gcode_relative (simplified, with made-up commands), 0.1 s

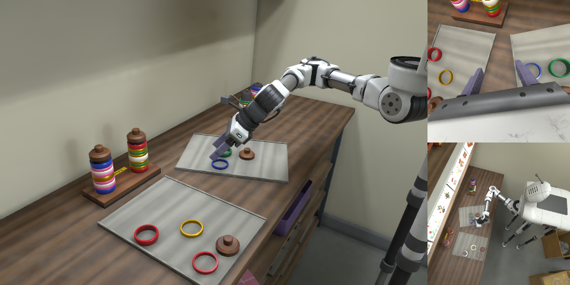R 681 243 122, 57 29 -77, 45 -89 0, 69. Base. Camera 241 943 588, 48 -74 -47, -83 -55 3

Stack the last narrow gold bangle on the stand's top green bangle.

G91 G1 X-7.6 Y21.9 Z-5.4
